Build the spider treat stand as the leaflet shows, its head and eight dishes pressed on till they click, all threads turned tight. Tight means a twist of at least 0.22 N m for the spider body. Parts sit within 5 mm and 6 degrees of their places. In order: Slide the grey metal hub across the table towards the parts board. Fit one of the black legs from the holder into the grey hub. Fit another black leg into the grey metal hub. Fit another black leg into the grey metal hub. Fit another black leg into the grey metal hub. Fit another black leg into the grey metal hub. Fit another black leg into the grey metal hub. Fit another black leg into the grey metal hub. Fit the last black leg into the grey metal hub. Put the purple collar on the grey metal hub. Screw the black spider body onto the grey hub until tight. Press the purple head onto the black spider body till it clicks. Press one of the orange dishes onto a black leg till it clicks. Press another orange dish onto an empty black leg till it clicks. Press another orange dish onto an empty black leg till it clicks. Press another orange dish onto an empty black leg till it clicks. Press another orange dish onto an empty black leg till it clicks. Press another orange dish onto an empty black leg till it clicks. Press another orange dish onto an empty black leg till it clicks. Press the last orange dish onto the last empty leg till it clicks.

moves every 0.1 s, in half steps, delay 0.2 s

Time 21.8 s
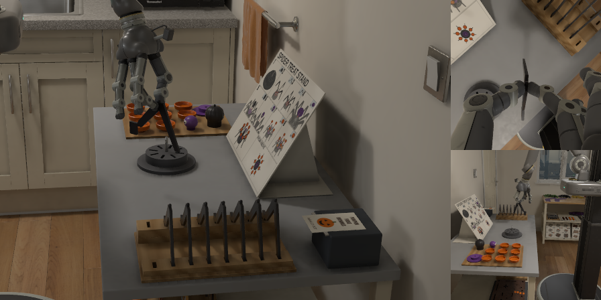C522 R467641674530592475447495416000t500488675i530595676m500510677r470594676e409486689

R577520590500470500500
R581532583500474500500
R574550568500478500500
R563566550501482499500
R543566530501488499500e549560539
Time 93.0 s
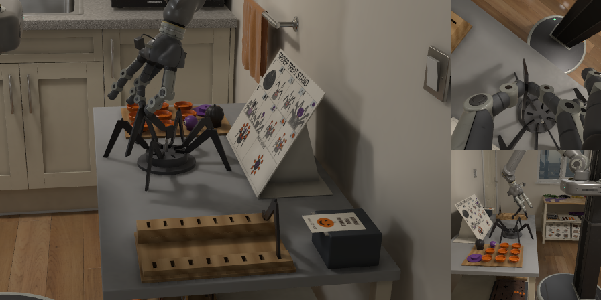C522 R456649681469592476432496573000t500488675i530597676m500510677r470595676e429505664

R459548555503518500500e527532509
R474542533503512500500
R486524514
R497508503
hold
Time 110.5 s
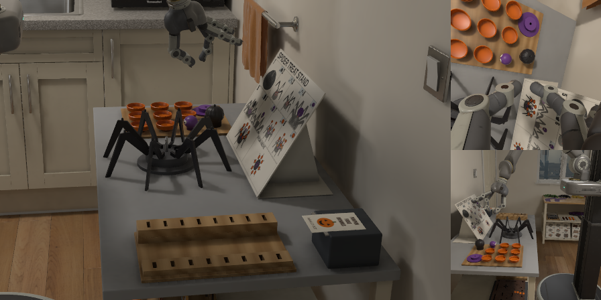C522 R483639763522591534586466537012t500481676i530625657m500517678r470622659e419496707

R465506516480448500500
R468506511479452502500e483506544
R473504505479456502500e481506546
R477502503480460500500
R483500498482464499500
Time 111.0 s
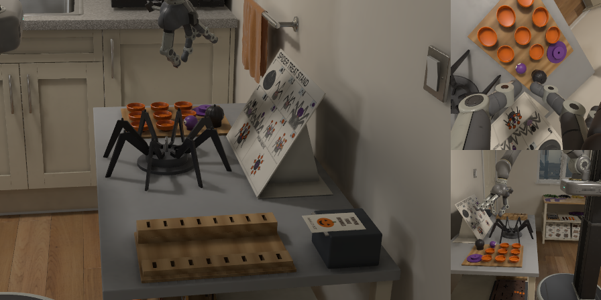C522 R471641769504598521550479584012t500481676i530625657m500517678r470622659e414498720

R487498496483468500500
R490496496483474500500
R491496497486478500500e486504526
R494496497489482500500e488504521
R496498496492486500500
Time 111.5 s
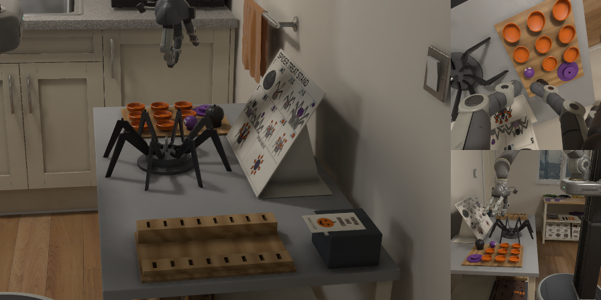C522 R467641769500600507523493597012t500481676i530625657m500517678r470622659e412499725

R497498497494490500500
hold
hold
R500500500499500499500
hold
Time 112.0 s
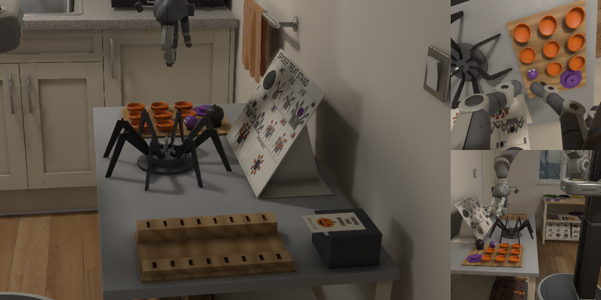C522 R466640768500600501512500599012t500481676i530625657m500517678r470622659e410500729

hold
Rt500499500
Rt500489504i500495504m500510503r500499500
Rt500465508i500484512m500533507r500488509
Rt500446505i500474517m500547505r500477515
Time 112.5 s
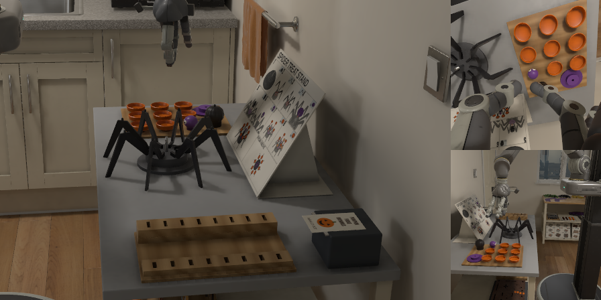C522 R466641768500600500512500599016t500479676i530624657m500519679r470621660e410500729

Rt500441498i500472517m500558498r500480512
Rt500457494i500480511m500543494r500489506
Rm500527494r500498500
Rt500485494m500511496r500503497
Rt500491496r500505496
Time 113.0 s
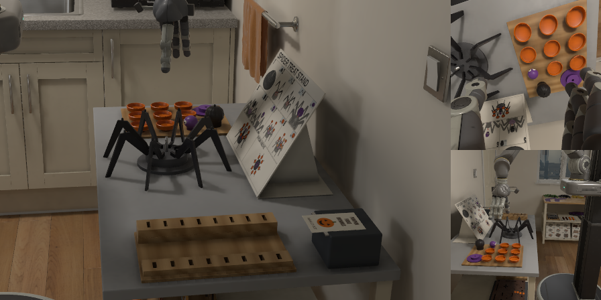C522 R466641768500600500512500599144t500417680i530593677m500584681r470591680e410500729

R501500501t500500498i500495500m500497499r500497497
R507508515t500510500i500487500m500488500r500489498
R518518534t500512500
R527534550t500510499i500490499m500489499r500494497
R535550561500500497500t500508499i500490499m500490499r500492498
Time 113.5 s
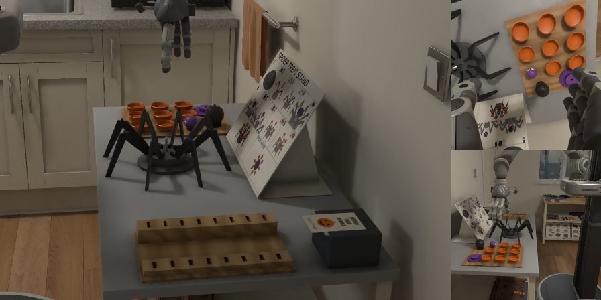C522 R467642770500600500512500599143t500415677i530581679m500582679r470580680e410501730

R540564568t500507499i500489499m500489499r500490499
R540568574t500506500i500488500m500488500r500488500
R541572575501500496500t500507500i500487500m500487500r500487500
R543572574t500508500i500487500m500487500r500487500
R540574574t500508500i500488500m500487500r500488500
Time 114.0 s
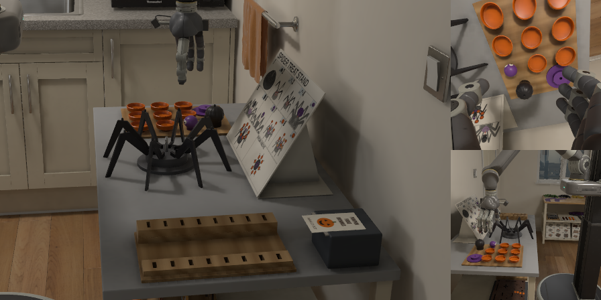C522 R479659790501600499512501599112t500428676i530563678m500562678r470564678e420525744

R540574571501500496500t500509500i500488500m500487500r500487500
R537570566t500510500i500495500m500495500r500489500
R532562559t500511500i500495500m500495500r500495500
R526554545503498497500t500511500i500496500r500496500
R518544531t500511500r500498500
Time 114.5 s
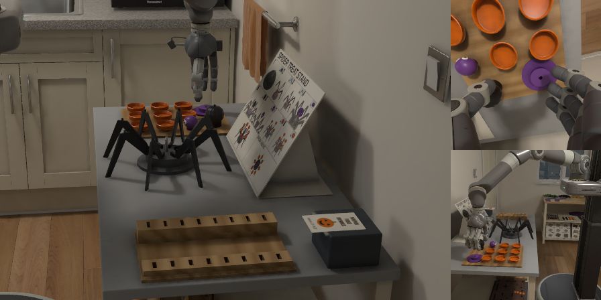C522 R489678809503600498512501599085t500440676i530549678m500548678r470547678e424558753

R510526518503500497500t500500499i500499500
Rt500508500i500494500m500494500r500494500
R503500500t500505500i500499500m500499500r500499500
Rt500505500r500501500
hold
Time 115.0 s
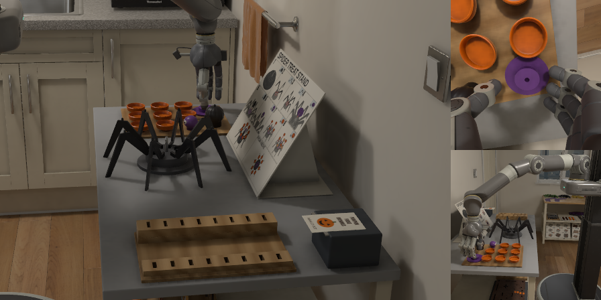C522 R491684813504600499512500599071t500449676i530544678m500543678r470543678e424570754

Rt500501500
R497504500
R494514503
R493522504
R496522502
R500518500501500501500
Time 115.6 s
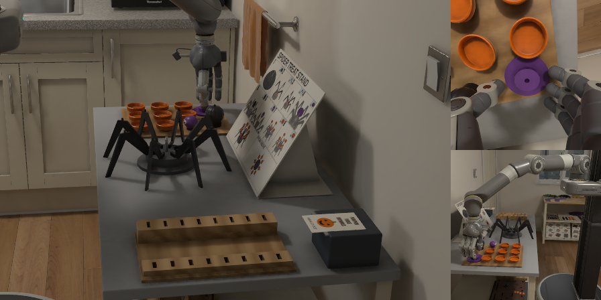C522 R490687814504600499512500599069t500452676i530544678m500545678r470545678e424572754

R501520499
R501518499
R500512500
Rm500501501
Rt500501500
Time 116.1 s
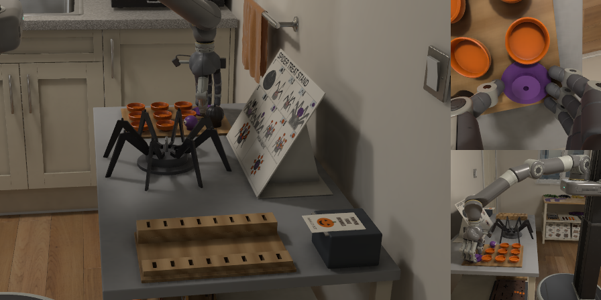C522 R490691814503600500512499599069t500452676i530544678m500544677r470545678e424577753

hold
Rt500507500i500493500m500494501r500493500
Rt500512500i500488500m500489501r500488500
Rt500512500i500488500m500489501r500488500
Rt500512500i500490500m500501500r500489500
Rt500501499i500495500r500495500
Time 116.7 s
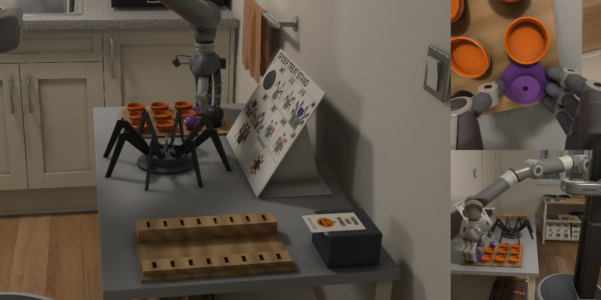C522 R490691814504600501512499599061t500457676i530537678m500542678r470537678e424577753

Rt500509498i500496499m500494499r500496499
R497510497t500520494i500489497m500487498r500489497
Rt500531490i500484495m500482496r500484495
Rt500532490m500481497
hold
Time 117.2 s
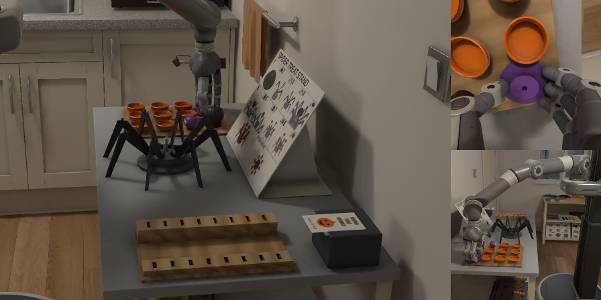C522 R490691814503600500512499599059t500459676i530535678m500542678r470535679e424577753

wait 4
R497506497
R497498497
R497486497
R499468499
R500448497
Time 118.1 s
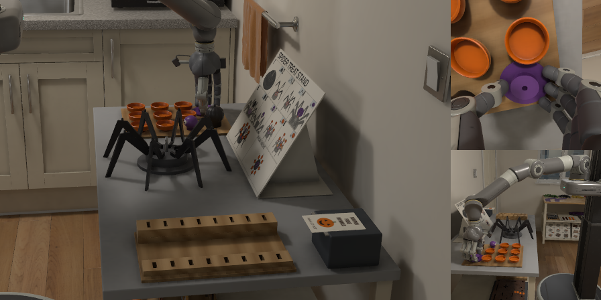C522 R490690814503600500512499599059t500459676i530535678m500542678r470535679e424576753

R497430486
R492422468
R487426444e493380485
R483438425
R480446409499502501500
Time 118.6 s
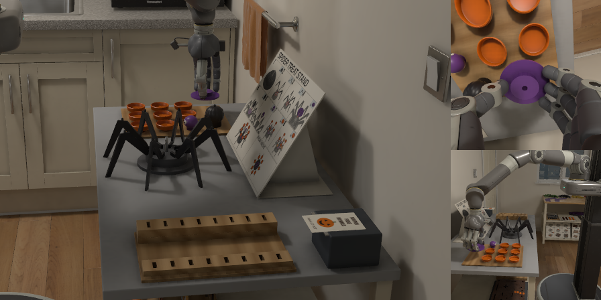C522 R489674809504600501512499599059t500459676i530535678m500542678r470535679e424556753

R478452393
R476460383
R475468382499502501500
R473474380
R473480380496502502500
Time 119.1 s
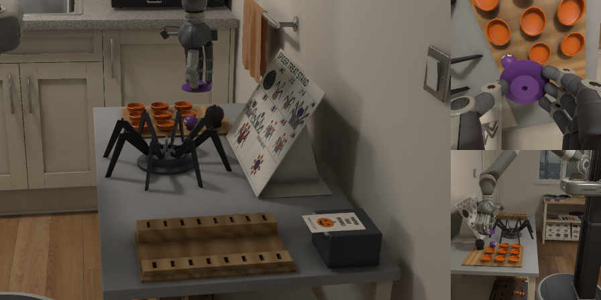C522 R483661781504600501513499599059t500459676i530535678m500542678r470535679e422525742

R475484379
R475488379499502501500
R473492378
R473498378499504501500e500466445
R473506380e504476446
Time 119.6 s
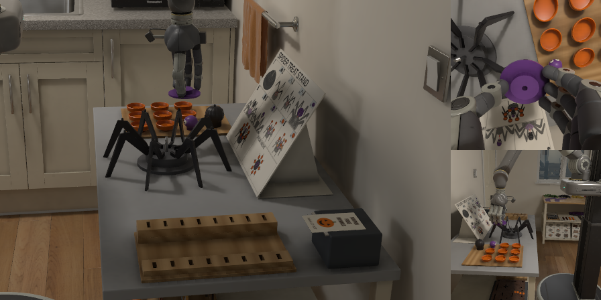C522 R476656749504600500514499599059t500459676i530535678m500542678r470535679e422508725

R473514383e511484442
R476530392499502501500
R480544406
R486550437
R494550466
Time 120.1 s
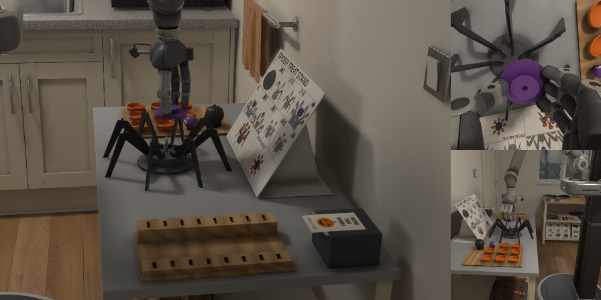C522 R469661717504600500516500599059t500459676i530535678m500542678r470535679e424502708

R497534486
hold
hold
hold
hold
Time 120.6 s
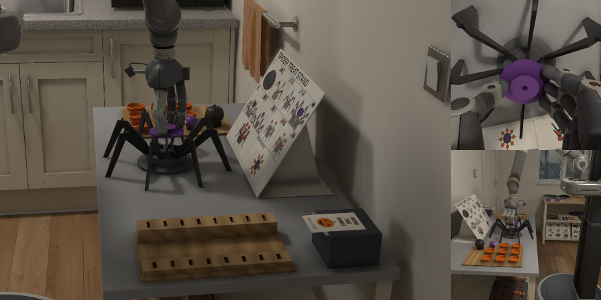C522 R467670710503600499516500599059t500459676i530535678m500542678r470535679e431508704

R500506503
R499510504503502500500
R500512503
R500510500
R500512500
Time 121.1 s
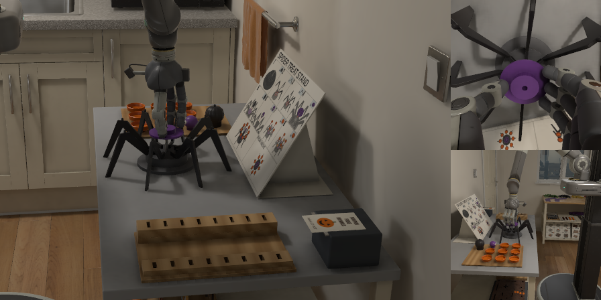C522 R467672711503600500517499599059t500459676i530535678m500542678r470535679e432509703

R500514500
R500522500
R501528499
R500530500
R500526500
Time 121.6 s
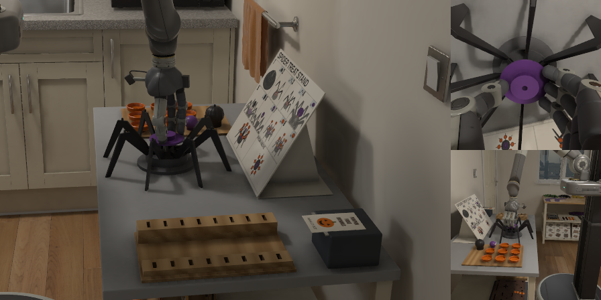C522 R467677711503600500517499598059t500459676i530535678m500542678r470535679e435514704

R500514500
hold
hold
R499502501t500528491i500486496m500484497r500486496
R500504500t500515496i500496498m500492498r500496498
R500506500t500498500i500508500m500502500r500507500
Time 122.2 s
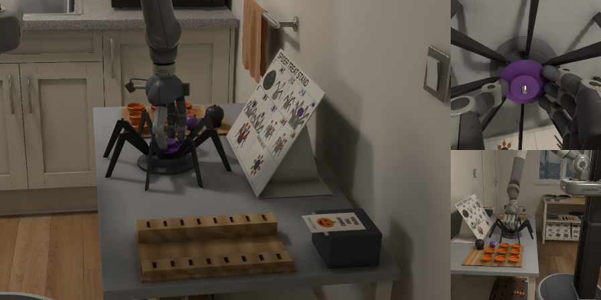C522 R467680711503600501517499598059t500459676i530535678m500542678r470535678e437517704

Rt500492500i500512500m500505500r500511500
R499504501t500490500i500513501m500505500r500512500
R497500503t500492500i500515501r500507500
R499480504t500497500i500516501
R499456504t500497500i500516501
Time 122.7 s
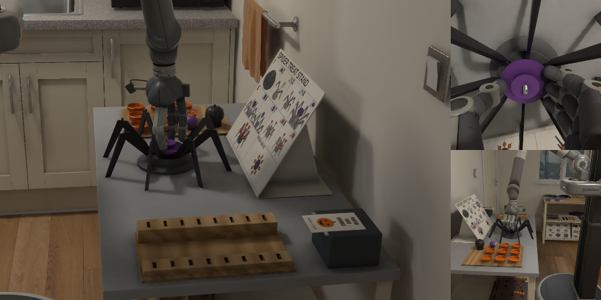C522 R467681710503600501517499598068t500454676i530537677m500545678r470544678e438517703

R500430508500498500500t500499500i500508500
R505414515500494500500i500498500
R521422545500482500500i500495500
R533442578499470501500i500495500
R543468599497464503500e488504547
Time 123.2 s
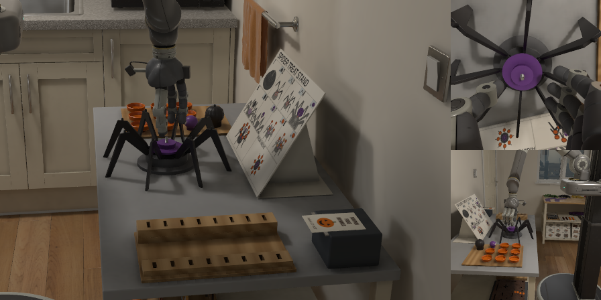C522 R468667713504600501515498599073t500451676i530552678m500547678r470547678e430506703

R546488608497462503500e504526551
R545504607499462501500e517540546
R546512605501462501500e522546543
R546518605501460501500e524554542
R545520607500460500500e524562542
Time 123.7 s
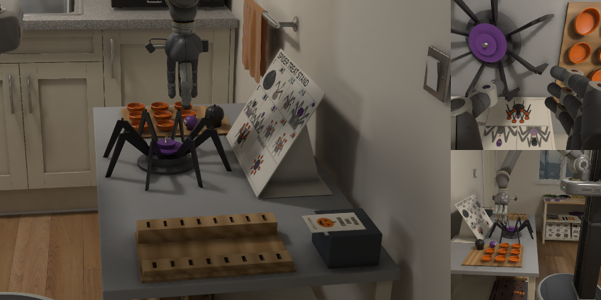C522 R479659738502600500482500598073t500451676i530547678m500547678r470547678e428508713

R543524605499462499500
R543528602500464500500
R540530597500466500500
R539530587501468499500
R527528567501476499500
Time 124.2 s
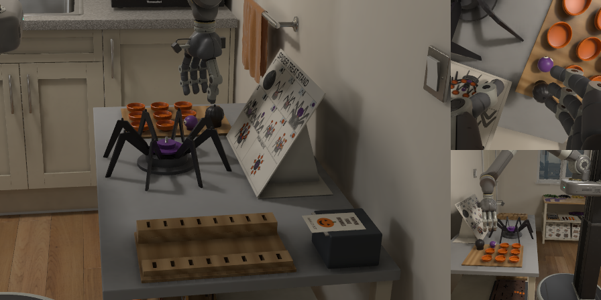C522 R492666770499600500445500584073t500451676i530547678m500547678r470547678e435531728

R518526545501484499500
R509516522501492499500
hold
R501498499501500499500
hold
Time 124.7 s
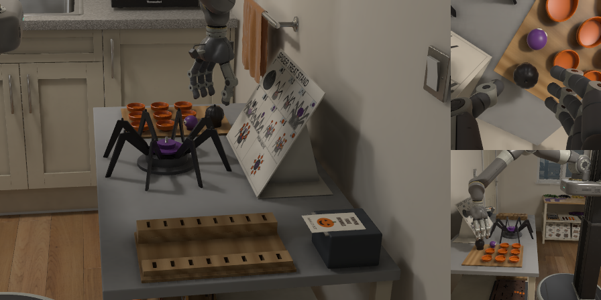C522 R498672783499600500432500573073t500451676i530547678m500547678r470547678e437544733

R501502499
R500510500
R500522500
R500548500
R500568500
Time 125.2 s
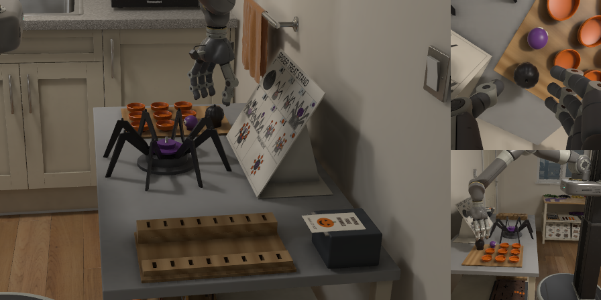C522 R498674783500600500432500573073t500451676i530547678m500547678r470547678e437545733

R500556500
R500528500
hold
hold
R500500500
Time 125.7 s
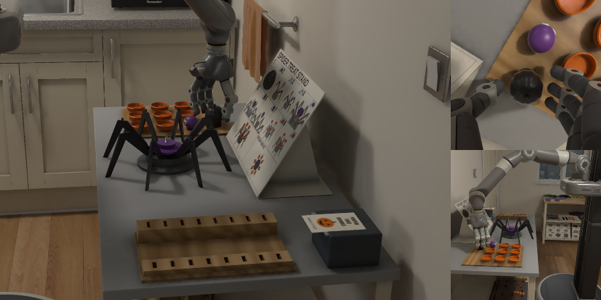C522 R498686783500600500432500573073t500451676i530547678m500547678r470547678e439554734

hold
Rt500504500i500496500m500496500r500496500
Rt500512500i500488500m500488500r500488500
Ri500488500m500488500r500488500
Rt500504500i500498500m500498500r500498500
Rt500512498i500494499m500494499r500494499
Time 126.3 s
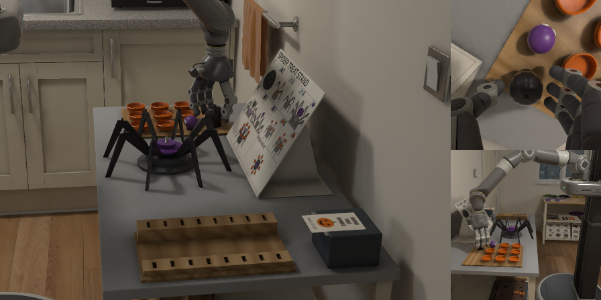C522 R498686783500600500432500573065t500455676i530543678m500543678r470543678e439554734

Rt500522494i500490498m500489498r500490498
Rt500529491i500485497m500484497r500485497
Rt500521493i500491498m500483496r500491497
Rt500517495i500493499m500480496r500492498
Rt500510498i500498500m500483497r500497499
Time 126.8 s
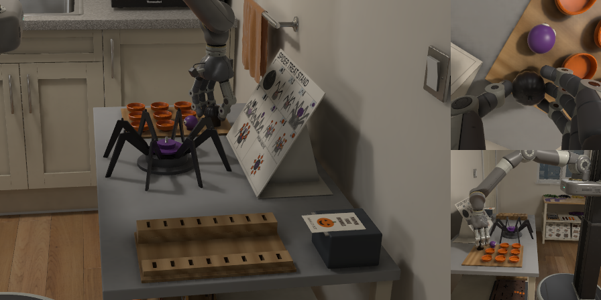C522 R498685783500600500432500573050t500468674i530529676m500542679r470529677e439554734

Rt500506500i500501501m500485498r500499501
Rt500503500i500504501m500487498r500501501
R501498499t500502500i500505501m500489499r500502501
R501482499t500501500m500490499r500504501
R500460497t500501500m500491499
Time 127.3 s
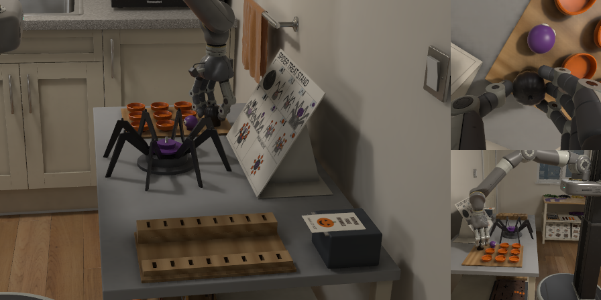C522 R498685783500600500432500573052t500466675i530529677m500541679r470528677e439554734

R496432490500496500500t500501500
R490416476500494500500i500501501m500493499
R479412450500490500500t500502500
R467418422500484500500i500501500m500494499r500501500
R460430403499478501500t500502500
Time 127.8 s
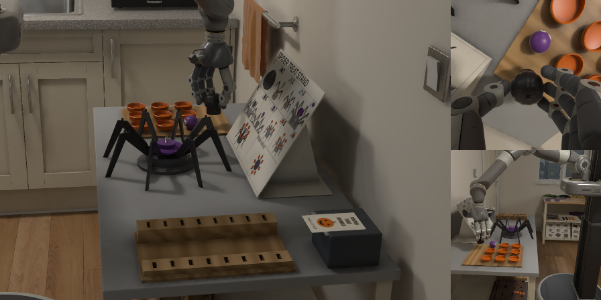C522 R497672781500600500430500571053t500463676i530532678m500539679r470532678e437541731

R455444393499476501500t500502499i500501500
R454458389499476501500
R451466387499476501500m500495499
R451476384499474501500t500504499m500494499e477440431
R452486382500474503500t500506499i500498500m500493499r500498500e479450433
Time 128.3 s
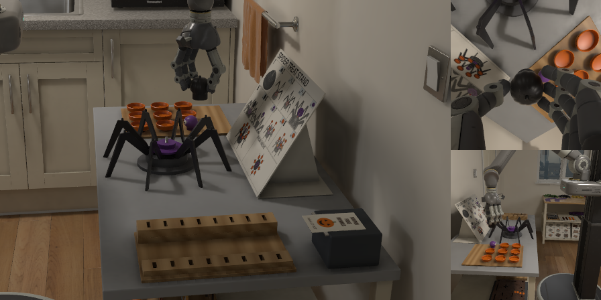C522 R485654752501600501416501554053t500462676i530533678m500538679r470533678e431510709

R452498382499474504500t500507499m500492499e482462433
R452508385497476503500e487474435
R457528398499478501500t500506499m500493499e499490446
R464546416500482500500t500504499r500501500e515508461
R476556447499488501500t500503500i500501500m500494499e525524482
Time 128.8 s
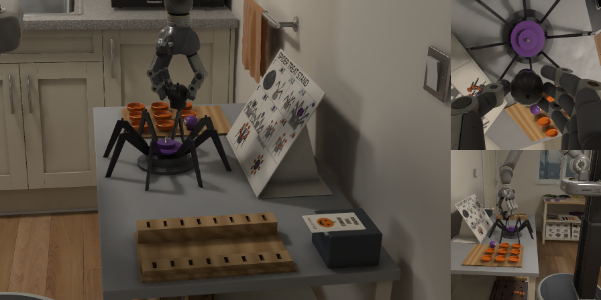C522 R473653723500600500406500535052t500463676i530532678m500539679r470531678e426501694

R488552475t500502500
R496530493r500501500
Ri500501500r500501500
R501498499t500502499i500501500
Rm500495499
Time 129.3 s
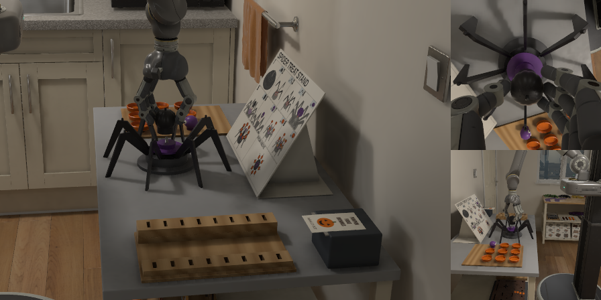C522 R467665710500600500403500525053t500462676i530532678m500539679r470532678e431506689

R500500500
Rt500504499m500494499
R500502500t500506499i500499500m500493499r500499500
R503508500503498500500t500507499i500498500r500498500
R503512500m500492499
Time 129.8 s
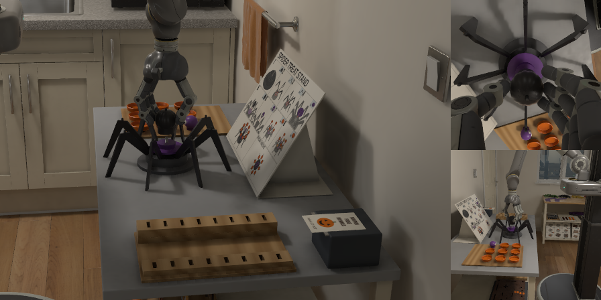C522 R467665710500600500403500526053t500462676i530533678m500538679r470532678e432506690

R503512500t500506499m500493499
R500512500t500504500i500501500m500493499r500501500
R500510500t500503500m500494499
R500510500
R500512500t500502499i500501500r500501500
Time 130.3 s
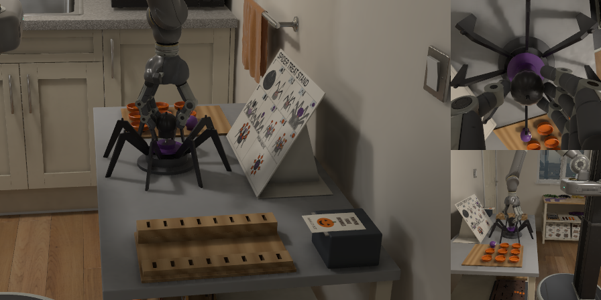C522 R468668710500600501403500525052t500463676i530531678m500539679r470531678e433508689

R500512500r500501500
R500512500i500501500m500495499
R500508500
Rt500503500m500494499
Rt500505500i500499500m500493499r500499500
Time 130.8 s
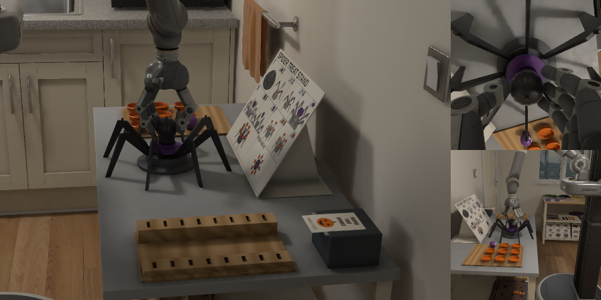C522 R468671710500600501403500525052t500463676i530533678m500538679r470532678e435511690

Rt500506499
Rt500505499
R499502501500526500500t500503499m500494499
R499502501500572500500r500501500
R500502500500602500500t500502500i500501500m500495499
R500502500500612500500
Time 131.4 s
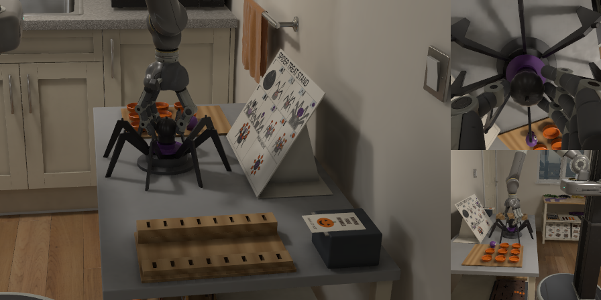C522 R468671710500600501412500548052t500463676i530532678m500538679r470532678e435510692

R500502500500614500500
R500502500500612500500t500504499m500494499
R500500500500612500500i500499500r500499500e490500543
R501500499500610500500
R500500500500610500500
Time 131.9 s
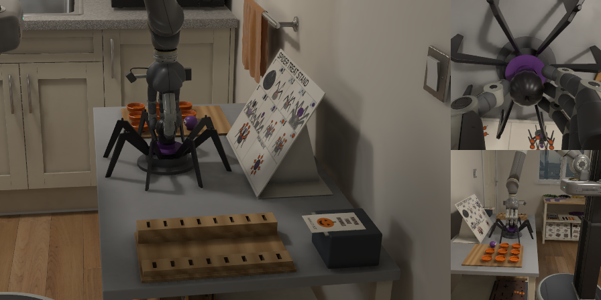C522 R467671710501600501500499600052t500463676i530533678m500538678r470532678e433510702

R500500500500610500500
R500500500500610500500e488506550
R500500500500612500500
R500500500500612500500
R501500499500610500500
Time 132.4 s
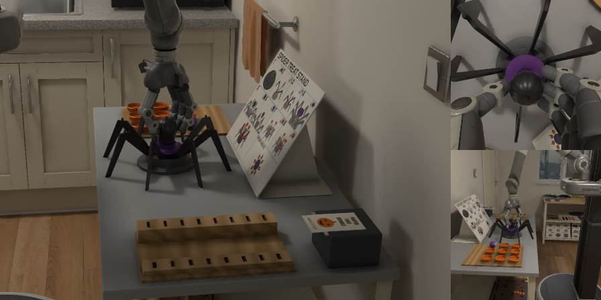C522 R467671710501600500588499548052t500463676i530532678m500538678r470532678e429511715

R500500500500610500500
R500500500500610500500e480520561
R499500499500610500500
R500500500500610500500
R501500499500610500500t500505499
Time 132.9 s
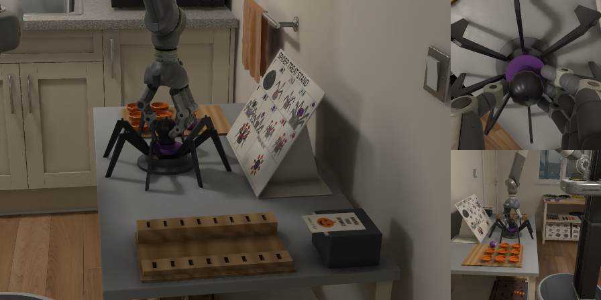C522 R467671710500600499590499456052t500462676i530532678m500537678r470532678e426514726

R500500500500610500500
R500500500500610500500t500506499
R500500500500612500500
R501500499500612500500
R501500499500610500500e480538544
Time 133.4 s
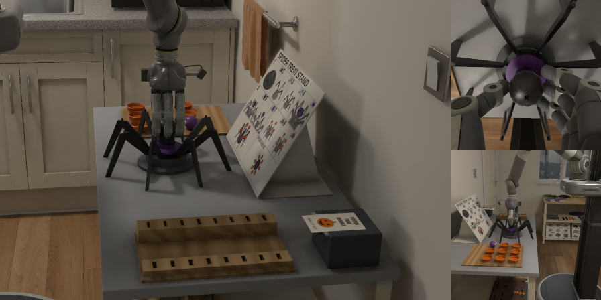C522 R467671711499600500494500400052t500462676i530532678m500537678r470532678e419523743

R501500499500608500500
R501500499500608500500
R501500499500606500500
R500500497500606500500t500504500
R500500497500606500500i500501500
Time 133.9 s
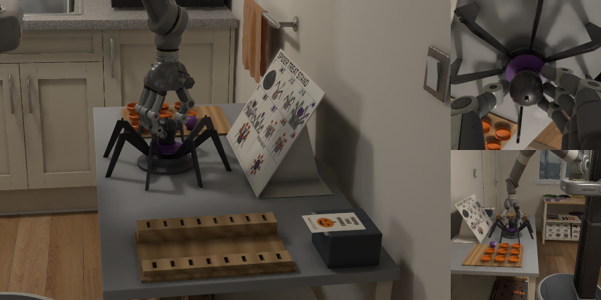C522 R468671711499600500416499446052t500463676i530532678m500537678r470532678e415530752

R500500497500606500500m500495500r500501500e484538529
R500500500500592500500t500503499
R500500500500552500500m500495499
Rt500502499
Rm500496499
